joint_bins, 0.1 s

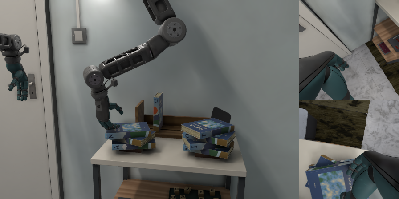R joints -13 34 -89 101 -25 -85 -36, 6 -189 155, 57 -63 -53, -38 37 -85, 43, tips 15 18 124, 21 76 125, 4 76 125, -12 77 122. L joints -40 18 -6 127 12 -81 1, 171 241 246, -55 11 -83, -80 23 56, 96, tips 15 12 123, 21 -106 124, 4 -106 125, -13 -107 122. Torso joints 716. Base. Camera -1154 -115 507, 96 -17 -23, -18 -98 0

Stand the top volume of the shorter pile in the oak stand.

125 111 130 111 127 123 139 114 128 128 128 128 128 128 128 128 128 128 128 128 128 128 128 128 128 128 128 255 128 128 128 128 128 128 128 128 128 128 128 128 128 128 128 128
